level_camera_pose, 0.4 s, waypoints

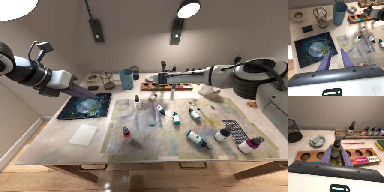R 143 396 625, 17 55 82, 98 0 -20, 32. L -251 287 320, 23 85 48, 97 -17 -16, 40. Base. Head -2 42. Camera 459, 0 67 74, 100 0 0
R536599406517555582598500480032 L437572330523585548597483484040 B500500500 E500500

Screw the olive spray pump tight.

R536602406517555582598500480024
